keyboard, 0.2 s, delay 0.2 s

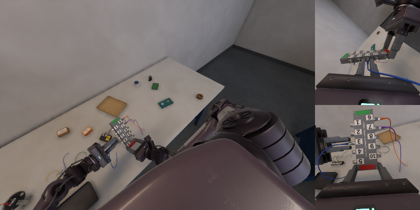R -141 671 249, -78 44 44, 56 21 80, 60. L -222 612 247, 57 20 80, 40 78 -48, 14. Camera 846, 0 78 63, 100 0 0

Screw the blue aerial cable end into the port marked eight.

R> x10 L> i15 e5 j20
